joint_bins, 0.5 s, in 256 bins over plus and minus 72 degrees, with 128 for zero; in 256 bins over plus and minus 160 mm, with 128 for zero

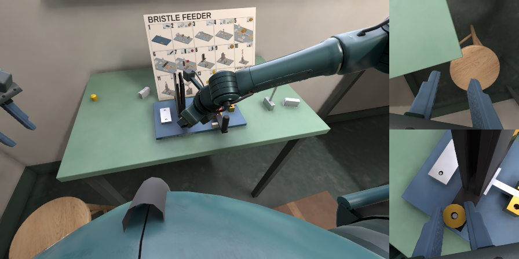R joints 100 38 -117 115 -120 41 50, 480 -63 861, 42 39 -82, 68 -74 0, 26. L joints 123 65 -113 114 -75 91 -75, 401 300 982, 0 0 -100, -86 51 0, 36. Torso joints 334. Base. Head -12 50. Camera 105 -16 1257, 63 -13 -77, -21 -98 0

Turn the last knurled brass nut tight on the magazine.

119 105 140 127 114 188 212 0 129 128 128 128 129 129 128 83 125 128 128 128 128 128
